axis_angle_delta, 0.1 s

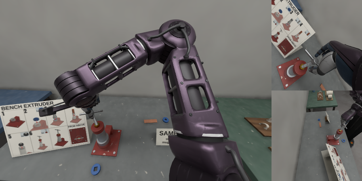R 429 -47 323, 0 0 -100, 99 -17 0, 21, tips 12 16 105, 14 62 106, 6 37 54, -8 36 48, -18 34 44. Base. Camera 122 -53 615, 65 -47 -59, -58 -81 0

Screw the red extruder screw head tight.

position: 0.0 0.0 0.0; gripper: 5.9; thumb: 0.1 -2.6 -0.1; index: -0.1 2.8 -0.2; middle: 0.0 -0.1 0.7; ring: 0.0 -0.1 0.4; little: 0.0 -0.1 0.4
base: 0.0 0.0 0.0
